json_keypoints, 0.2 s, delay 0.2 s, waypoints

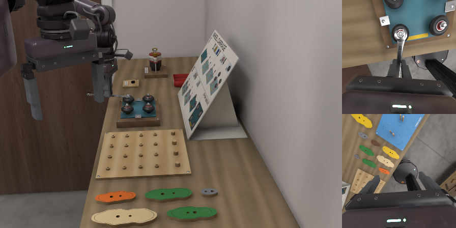R 373 -261 312, 0 0 -100, -74 -68 0, 110. L 284 471 62, 0 -1 -100, -17 -99 1, 12. Base. Camera 589 -913 571, -5 92 -39, 100 4 -2
{"right": {"points": [373.4, -260.4, 432.3, 421.0, -216.9, 312.1, 325.3, -304.9, 312.6]}, "left": {"points": [284.6, 472.0, 182.4, 281.6, 455.5, 62.5, 287.0, 487.4, 62.4]}, "base": [0.0, 0.0, 0.000]}

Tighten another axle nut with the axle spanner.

{"right": {"points": [373.4, -260.3, 432.4, 421.1, -216.7, 312.2, 325.4, -304.7, 312.6]}, "left": {"points": [289.4, 488.3, 182.6, 285.5, 479.0, 62.6, 293.4, 497.7, 62.6]}, "base": [-0.1, -0.1, 0.000]}
